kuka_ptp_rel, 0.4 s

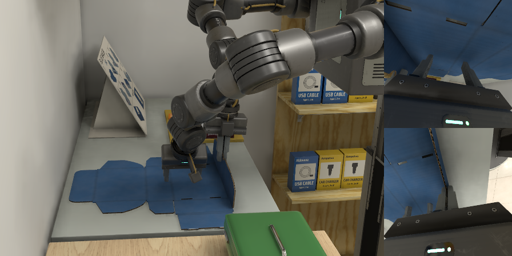R joints 91 -8 -115 99 -67 -6 106, 413 31 941, 6 0 -100, -100 0 -6, 3. L joints 86 27 -124 91 -22 11 66, 529 92 914, 0 -58 -82, 100 0 0, 70. Torso joints 847. Camera 644 1407 1515, -10 -94 -33, -99 10 1

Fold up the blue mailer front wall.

R: PTP_REL {A1 0.05, A2 -0.12, A3 0.07, A4 0.50, A5 -0.18, A6 -0.25, A7 0.59}
R: GRIP(0.3)
L: PTP_REL {A1 -0.56, A2 -3.37, A3 1.07, A4 -10.72, A5 -1.28, A6 7.45, A7 -1.83}
L: GRIP(19.6)
